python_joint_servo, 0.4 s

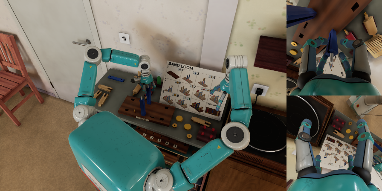R joints 118 53 -73 61 109 -115 -51, 524 -247 361, 0 0 -100, 1 100 0, 126, tips 0 -73 123, 72 0 123, 0 72 123, -72 0 123. L joints 126 61 -117 99 -58 70 158, 486 236 165, 2 0 -100, -35 94 0, 45, tips 0 28 123, 29 0 123, 0 -30 123, -28 0 123. Torso joints 326. Base. Camera -196 -473 1125, 46 52 -72, 68 -73 -8
right.servo_j([2.051, 0.922, -1.278, 1.063, 1.907, -2.012, -0.888])
right.gripper.move(0.126)
right.move_thumb(0.000, -0.073, 0.123)
right.move_index(0.072, 0.000, 0.123)
right.move_middle(0.000, 0.072, 0.123)
right.move_ring(-0.072, 0.000, 0.123)
left.servo_j([2.203, 1.065, -2.035, 1.727, -1.011, 1.219, 2.756])
left.gripper.move(0.045)
left.move_thumb(0.000, 0.028, 0.123)
left.move_index(0.029, 0.000, 0.123)
left.move_middle(0.000, -0.030, 0.123)
left.move_ring(-0.028, 0.000, 0.123)
torso.move(0.326)
base.move(0.000, 0.000, 0.000)

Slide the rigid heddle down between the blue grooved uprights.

left.servo_j([2.259, 1.081, -1.989, 1.667, -0.963, 1.338, 2.670])
left.gripper.move(0.044)
left.move_middle(0.000, -0.029, 0.123)
left.move_ring(-0.029, 0.000, 0.123)
